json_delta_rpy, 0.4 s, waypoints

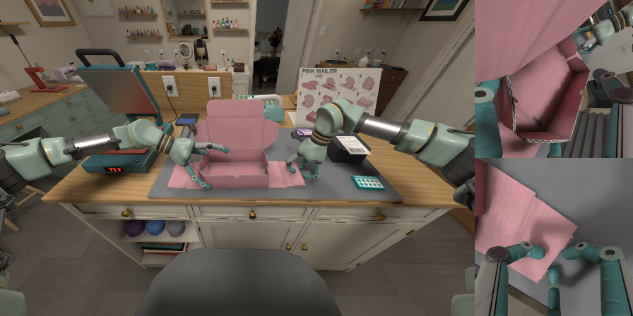R 528 -224 873, -1 17 -98, 4 -98 -17, 30, tips 0 -23 133, 20 12 132, -20 12 132. L 512 88 932, 7 -84 -53, -6 -53 84, 142, tips 0 75 147, 71 -41 144, -73 -38 144. Base. Head 1 41. Camera 108 1 1310, 75 1 -66, 2 -100 0

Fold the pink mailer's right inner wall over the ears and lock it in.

{"right": {"position": {"x": 0.1, "y": 6.9, "z": 1.2}, "rotation": {"roll": 3.7, "pitch": 0.0, "yaw": 0.4}, "grip": 0.22, "thumb": {"thumb_x": 0.0, "thumb_y": -0.2, "thumb_z": 0.2}, "index": {"index_x": 0.6, "index_y": -0.9, "index_z": 1.1}, "middle": {"middle_x": -0.4, "middle_y": -0.4, "middle_z": 0.5}}, "left": {"position": {"x": -0.3, "y": -1.1, "z": -5.5}, "rotation": {"roll": -0.3, "pitch": 0.5, "yaw": -0.1}, "grip": 0.90, "thumb": {"thumb_x": 0.0, "thumb_y": 0.3, "thumb_z": -0.4}, "index": {"index_x": -60.0, "index_y": -0.5, "index_z": -0.9}, "middle": {"middle_x": 60.8, "middle_y": -2.7, "middle_z": -0.8}}, "base": {"forward": 0.0, "left": 0.1, "turn_left": 0.0}}
